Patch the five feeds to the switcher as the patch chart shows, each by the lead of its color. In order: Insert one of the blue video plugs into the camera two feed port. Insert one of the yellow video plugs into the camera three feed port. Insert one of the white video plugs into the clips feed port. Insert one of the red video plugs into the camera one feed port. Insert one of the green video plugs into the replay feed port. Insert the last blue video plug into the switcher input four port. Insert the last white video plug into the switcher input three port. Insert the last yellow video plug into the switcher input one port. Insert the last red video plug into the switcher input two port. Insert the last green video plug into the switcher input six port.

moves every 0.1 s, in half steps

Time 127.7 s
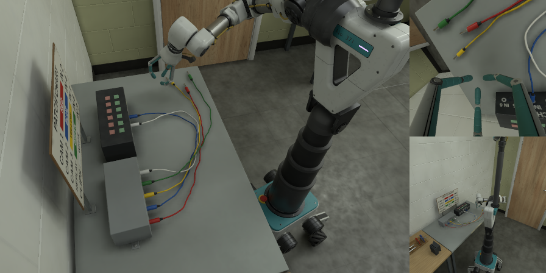C551 R458705500466591525446503416030t500479699i519511699m481511699e548646544

R505518614487572490500
R502526601482572489500
R502530588481568490500
R501532565481560490500
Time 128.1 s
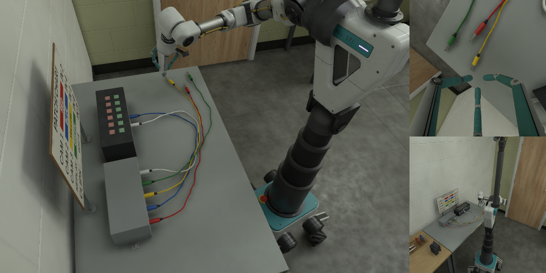C551 R459710518484595527416501446030t500479699i519511699m481511699e552653541

R501528544484546493500
R501524523489530496500
R502518511494516500500
hold
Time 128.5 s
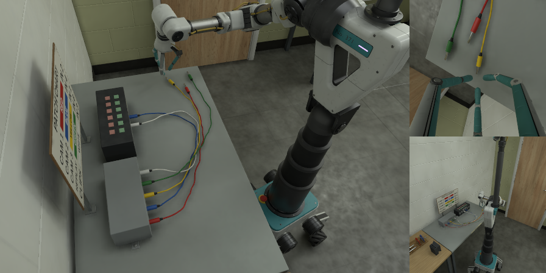C551 R459715524492597521406500465030t500479699i519511699m481511699e551657538

R503504500
R502500499
hold
hold
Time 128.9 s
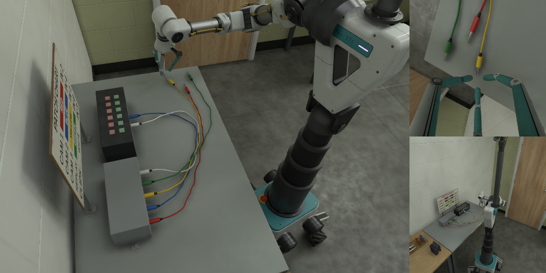C551 R459716524492597521406500466030t500479699i519511699m481511699e552657538

hold
R512498490496494498500
R520502480489484496500
R528508474484474493500
R530516474481466490500
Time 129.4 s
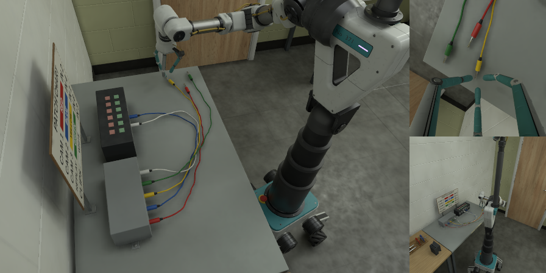C551 R462717521493598516409500459030t500479699i519511699m481511699e554658538

R526524478480464488500
R521530482478464487500
R514530488482470489500
R509530492488476492500
